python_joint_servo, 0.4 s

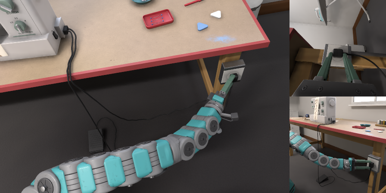R joints -14 18 29 14 104 13 -55, 924 -216 560, 100 6 0, 0 0 -100, 35. Torso joints 102. Camera 292 -387 1379, 38 42 -82, 61 -78 -12
arm.servo_j([-0.236, 0.317, 0.511, 0.241, 1.809, 0.219, -0.951])
arm.gripper.move(0.035)
torso.move(0.102)

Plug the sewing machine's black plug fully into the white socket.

arm.servo_j([-0.216, 0.312, 0.506, 0.246, 1.790, 0.218, -0.945])
arm.gripper.move(0.060)
